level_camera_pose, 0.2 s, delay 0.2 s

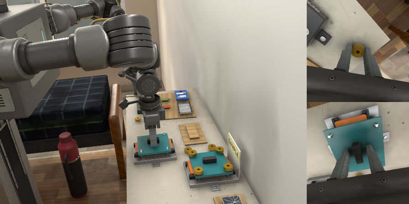R -44 537 811, 0 100 -1, -8 1 100, 34. L -122 576 1274, 0 100 0, -59 0 81, 25. Camera 592, -4 44 90, 100 8 0
R489634453500600499492501600034 L469644569500600500441500581025

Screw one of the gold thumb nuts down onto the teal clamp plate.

R486625447500600500490500599034 L470632565500600500415500553000
